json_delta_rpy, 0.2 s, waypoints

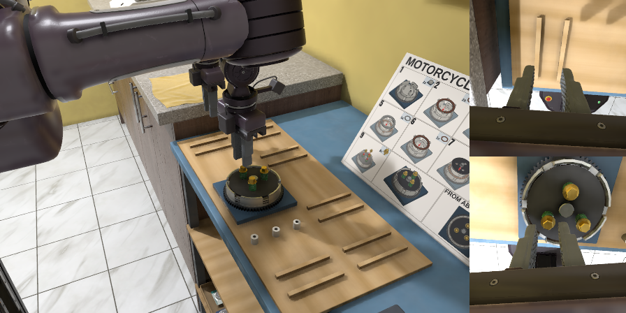R 466 17 108, 1 0 -100, 16 -99 0, 24. L 480 243 121, 0 0 -100, 0 -100 0, 30. Base. Camera 178 -635 580, 32 77 -55, 91 -40 -4

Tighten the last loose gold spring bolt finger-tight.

{"right": {"position": {"x": 0.1, "y": 0.3, "z": -0.1}}, "left": {"position": {"x": 0.2, "y": -0.2, "z": 0.3}, "rotation": {"roll": 0.1, "pitch": -0.1, "yaw": 0.0}}, "base": {"forward": -0.1, "left": 0.0, "turn_left": 0.0}}
